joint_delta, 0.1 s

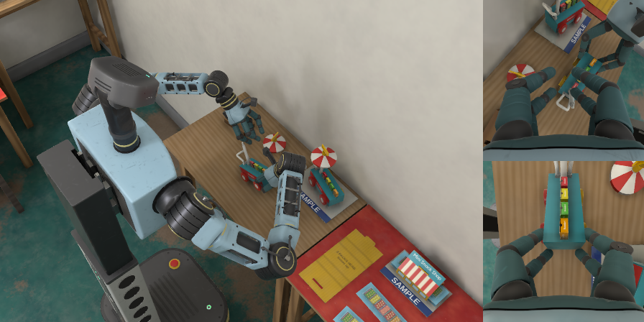R joints 33 41 -46 104 69 -79 45, 447 -107 78, 1 44 -90, 100 -2 0, 49, tips 19 -31 130, 19 34 131, -19 27 131, -19 -25 130. L joints 43 37 -53 106 71 -63 85, 490 20 157, 21 -63 -75, -85 -50 19, 22, tips 19 19 131, 19 -19 131, -19 -19 131, -19 19 132. Torso joints 719. Base. Camera -230 -840 1578, 35 46 -81, 78 -63 -2

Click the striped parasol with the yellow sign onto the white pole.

R500500500500500500500485t500531489i502453478m502460478r502539478 L553458486463442427641499t500499500i500500500m500500500r500500500 B500500500
